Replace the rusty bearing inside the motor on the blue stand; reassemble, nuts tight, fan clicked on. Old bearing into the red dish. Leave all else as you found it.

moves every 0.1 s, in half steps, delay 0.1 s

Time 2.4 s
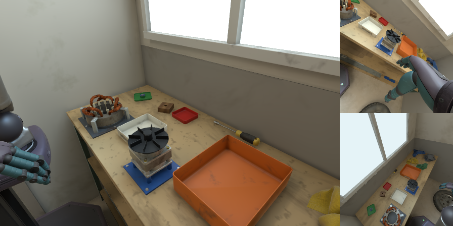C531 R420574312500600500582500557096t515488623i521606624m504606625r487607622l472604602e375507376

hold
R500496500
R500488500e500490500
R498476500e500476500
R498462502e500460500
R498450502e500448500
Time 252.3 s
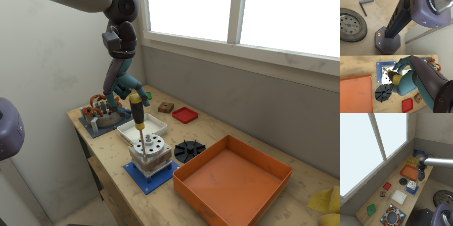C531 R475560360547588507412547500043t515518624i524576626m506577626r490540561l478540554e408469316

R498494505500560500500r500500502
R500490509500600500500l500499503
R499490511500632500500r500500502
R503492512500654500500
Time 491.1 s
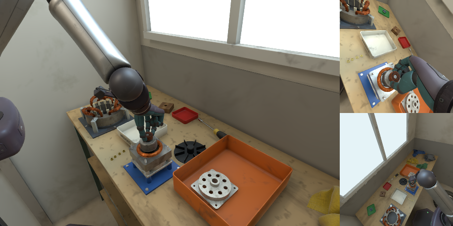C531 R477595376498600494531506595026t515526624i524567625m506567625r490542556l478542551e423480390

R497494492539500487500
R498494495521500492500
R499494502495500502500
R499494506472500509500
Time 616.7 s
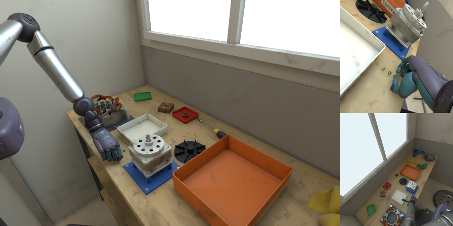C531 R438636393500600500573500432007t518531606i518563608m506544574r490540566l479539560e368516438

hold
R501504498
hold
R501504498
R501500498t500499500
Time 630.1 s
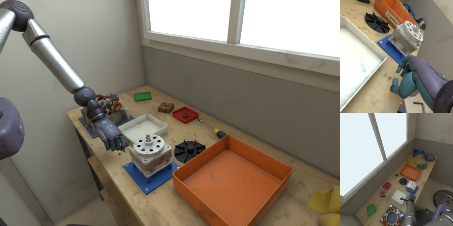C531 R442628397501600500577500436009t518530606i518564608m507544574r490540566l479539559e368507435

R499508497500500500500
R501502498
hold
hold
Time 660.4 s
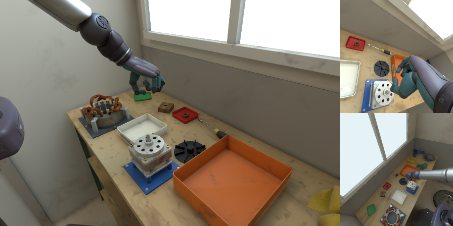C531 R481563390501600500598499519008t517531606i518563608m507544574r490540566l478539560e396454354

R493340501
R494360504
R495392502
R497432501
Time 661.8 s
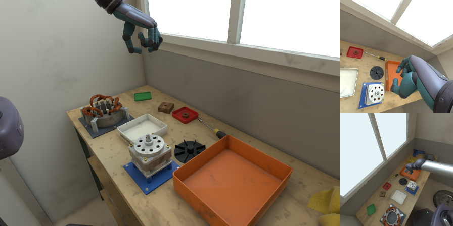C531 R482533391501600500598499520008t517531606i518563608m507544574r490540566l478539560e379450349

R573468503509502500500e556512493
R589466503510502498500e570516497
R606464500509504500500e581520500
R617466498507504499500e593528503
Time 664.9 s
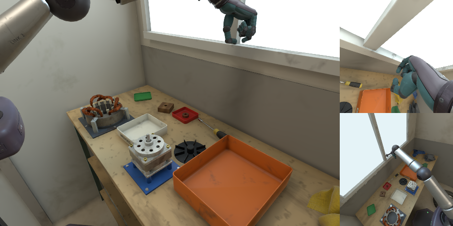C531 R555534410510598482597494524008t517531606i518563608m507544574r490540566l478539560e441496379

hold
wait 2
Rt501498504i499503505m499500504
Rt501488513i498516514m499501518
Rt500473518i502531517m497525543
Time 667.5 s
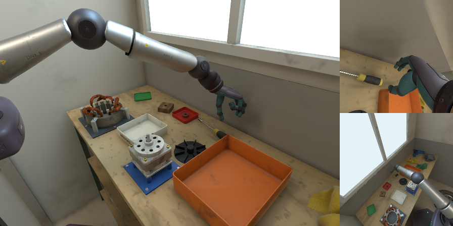C531 R554604411511598482597494524055t515513624i524583625m506582625r490540566l478539559e446514386

R498574499t500499500
hold
hold
hold
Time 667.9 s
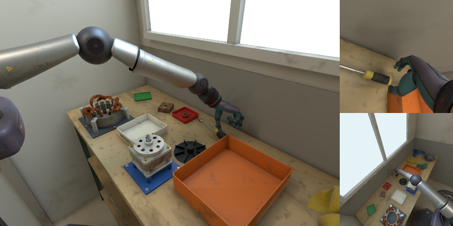C531 R554616411511598482597494524055t515512624i524582625m506581625r490540566l479539560e447525387

hold
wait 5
R496518498500502500500t500503500i500498500m500499500r500500499
R497540497500504500500t500509499i500495499m500496499r500500498l500500498
R495558496t500504500i500498500m500498500r500500499l500500499
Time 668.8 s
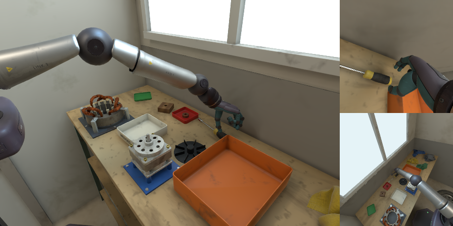C531 R554616411511598482597494523055t515512624i524582625m506581625r490540566l479539560e447526387

R496562498500504500500t500499500m500500501r500500501l501500500
R496552498m500502501r500500501
R496540498i500501500m500501500l500500501
R496526498t500498500
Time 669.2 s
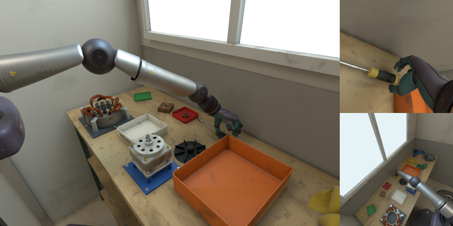C531 R554625410510598481597494522050t515515624i524580625m506580626r490540566l479539559e448534388

Rt500499500
R498504499
hold
hold
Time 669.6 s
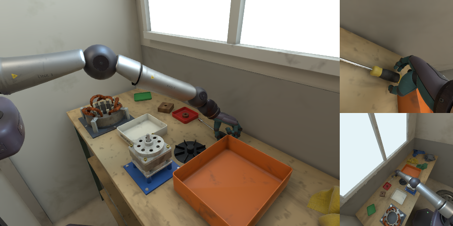C531 R554629410510598481598494521052t515513624i524580625m506580625r490540566l478539560e448537388

hold
Rt502514500i498492501
Ri499493501
Ri499488499
Ri499486497
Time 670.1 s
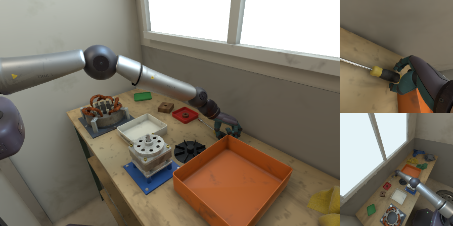C531 R554629410510598481598494521040t516523625i523575626m506580625r490540566l478539560e448537388

Rt500505500i499487497
Rt500506499i499488497
Rt500510498i499488496
Rt501512497i499487495
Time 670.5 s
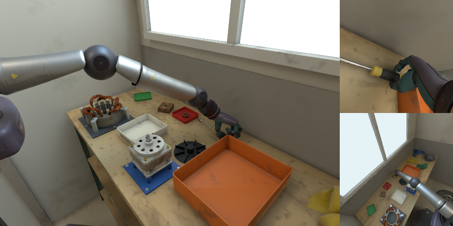C531 R554629410510598481598494521034t516525625i522565624m506580625r490540566l478539560e448537388

Rt501514497
Rt501515497
Rt501517496
hold
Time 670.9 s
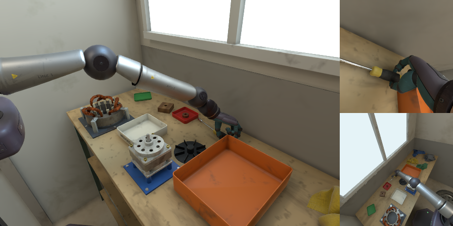C531 R554629410510598481598494521033t516524625i522564624m506580625r490540566l478539560e448537388

hold
R497480501502500501500
R496460505504500502500
R490426513511500505500
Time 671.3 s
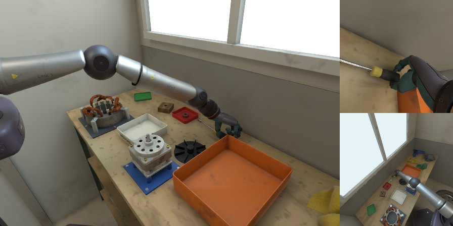C531 R554629410510598481598494521032t516525625i522565624m506580625r490540566l478539560e448537388

R485396524519500511500
R477368536526500514500
R470352548533500519500
R460350563537498521500
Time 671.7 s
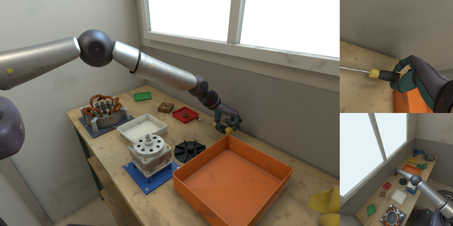C531 R553616413506599489598496520032t515525625i522565624m506580625r490540566l478539560e448524385

R456352572540498523500
R458354573540498523500
R462358564538500522500
R474372543532500517500
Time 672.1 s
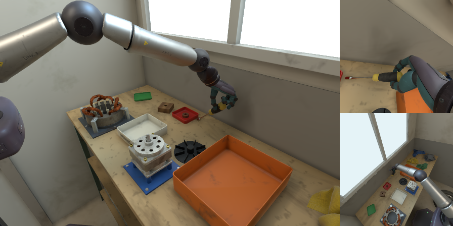C531 R546594424496600508598503521032t514526625i522565624m506580625r490540566l478539560e446509379

R484392521523500513500
R492428507514500508500
hold
hold
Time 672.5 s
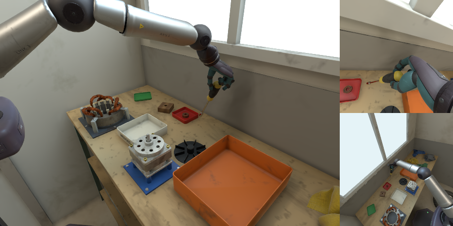C531 R543577430488597522597507521031t514526625i522565624m506580625r490540566l478539560e445501375

R498492499502500501500
hold
hold
Rt502502500m497492501
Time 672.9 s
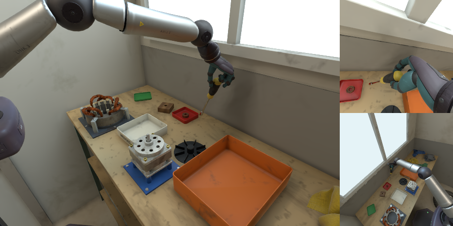C531 R543575430487596523597508521031t514526625i522565624m506580625r490540566l478539560e445501374

Rt502503499m497493502
Rt503505499m498493502
Rt503511497m500492501
Rt504517496m500491500
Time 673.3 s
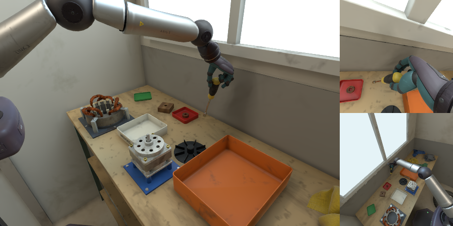C531 R543575430487596523597508522030t514522625i522561622m504574627r490540566l478539560e445501374

Rt505521495m500490499
Rt505524494m500490498
hold
Rt500503500m501489497
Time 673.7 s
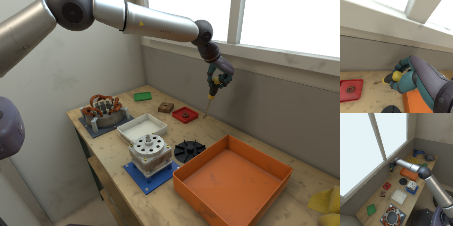C531 R543575430487596523597508522024t516525625i522563623m503564627r490540566l478539560e445501374

Rt499505499m501490497
Rt499507499
Rt500515497m500494498
Rt501521495
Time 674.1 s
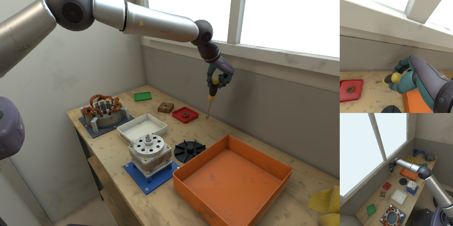C531 R543575430487596523597508522024t516520626i522559622m504560627r490540566l478539560e445501374

Rt501527492
R498494499500498500500
R498470499499492497500
R498438499495484496500t498506499
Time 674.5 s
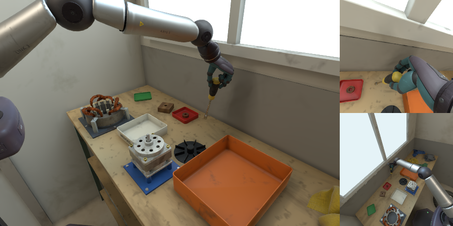C531 R543575430487596523597508522023t515524625i522562623m503562628r490540566l478539560e445501374

R497394501490472493500t499508499
R496360500487462490500t499511499
R486338496486448487500t501518497
R473332488487434485500t502523496
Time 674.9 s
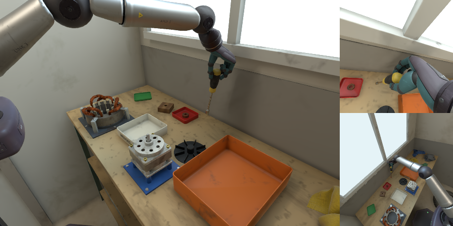C531 R543563430488598518594506532024t513521625i522559622m503560627r490540566l478539560e444499374

R441356466489410486500t503526494
R406390446491386487500
R376432426494370489500
R354464416498360490500
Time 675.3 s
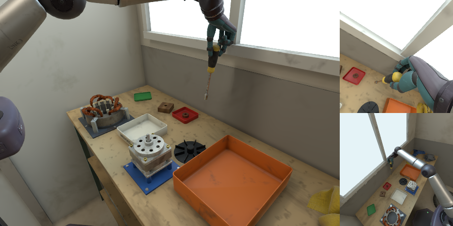C531 R537541427490599506574503567023t514524626i522562623m503562628r490540566l478539560e442493368

R345484412501356492500e481462388
R341494410503354493500e484476400
R339496409505354494500
R340498407504354495500
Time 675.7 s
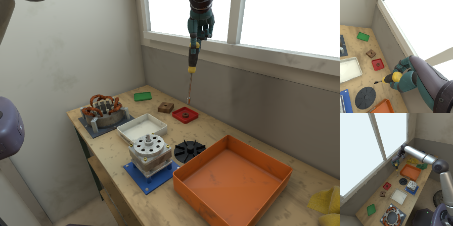C531 R516537414494600498512502599023t514524626i522562623m503563628r490540566l478539560e438485351

R342498408506356496500
R347498411505362498500
R368498422506380501500
R392500438504404502500
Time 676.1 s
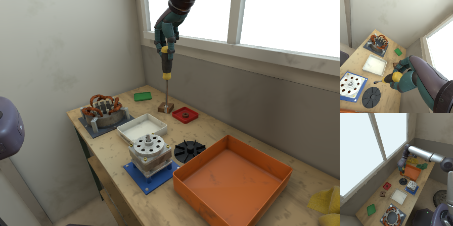C531 R496537402499600498449501586023t514524626i522562623m503563628r490540566l478539560e434481341

R429500459501438503500
R460502477501466503500
hold
R491500496499494502500
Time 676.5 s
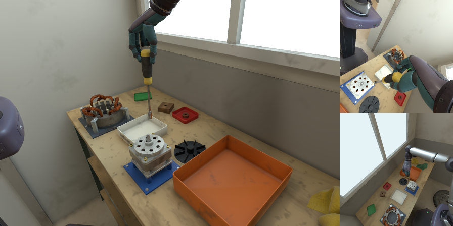C531 R480536392500600500414500550023t514524626i522562623m503563628r490540566l478539560e431478337

hold
hold
R493514501502500496500
R490528502504500491500
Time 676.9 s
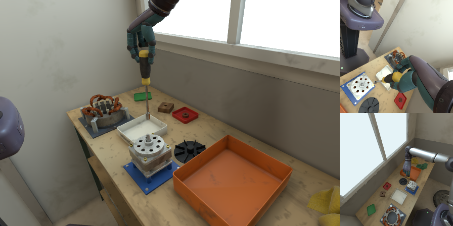C531 R480537392499600500412499548023t514524626i522562623m503563628r490540566l478539560e431478337

R488542501
R491548500501500492500
R494550499
R496550498
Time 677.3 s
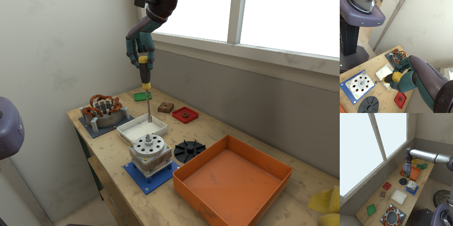C531 R479542392503600501412502548023t514524626i522562623m503563628r490540566l478539560e429477336

R498548499501500498500
R498544499
R496532498
hold
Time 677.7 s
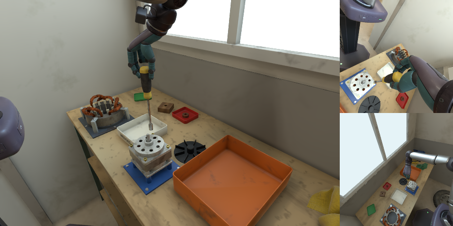C531 R479550392504600501412503548023t514525626i522562623m503563628r490540566l478539560e431478335

hold
hold
R497498501
hold
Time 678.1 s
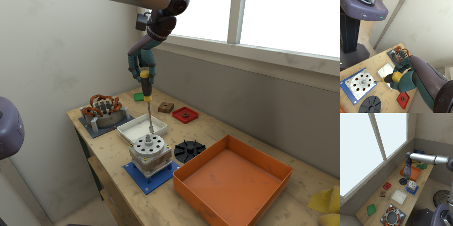C531 R478552392504600501412503548023t514525626i522562623m503563628r490540566l478539560e431479335

hold
R499500502
R503502503
R503506503
R501510503
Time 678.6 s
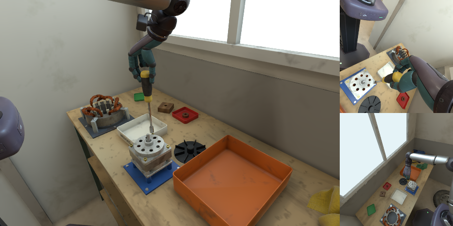C531 R479552393504600502412503548023t514525626i522562623m503563628r490540566l478539560e431479335

R497512501
hold
R498506499
R498504499
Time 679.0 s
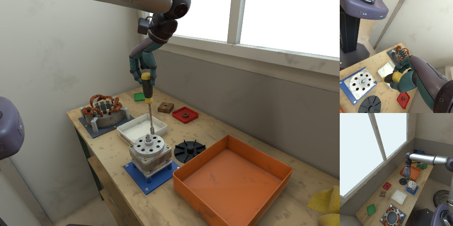C531 R479554393504600501412503548023t514525626i522562623m503563628r490540566l478539560e432480335

hold
R497502501
R496502500
R496504498
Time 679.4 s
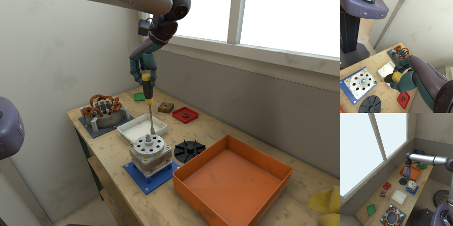C531 R479555393504600502412503548023t514525626i522562623m503563628r490540566l478539560e432480335

R496504498
R498504499
R498504499
R498504499
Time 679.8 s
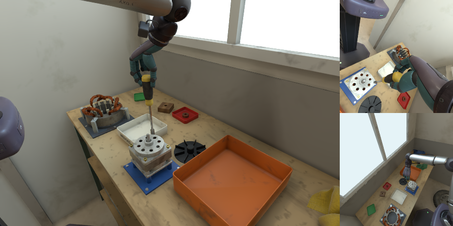C531 R479556393504600501412503548023t514525626i522562623m503563628r490540566l478539560e433480335

R498504499
R498504499
R498504499
R497504501
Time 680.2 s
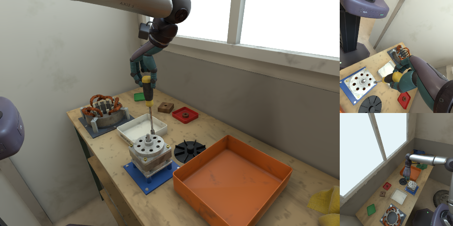C531 R479557393504600501412503548023t514525626i522562623m503563628r490540566l478539560e433481335

R496504500
hold
R498498499
hold
hold
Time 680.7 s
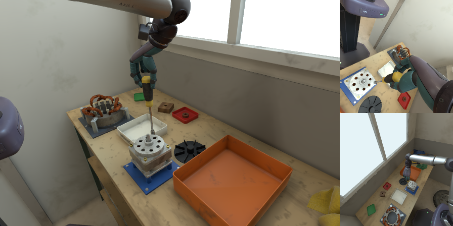C531 R479557393504600502412503548023t514525626i522562623m503563628r490540566l478539560e433481335

hold
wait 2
R496498498500494500500
R495498498500492500500
R495498498500500500500
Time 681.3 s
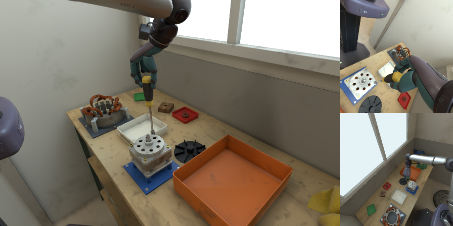C531 R479557393504600501412503548023t514525626i522562623m503563628r490540566l478539560e433481335

R493498497500512500500
R493498497500508500500
R494498495500496500500
R495498498500492500500
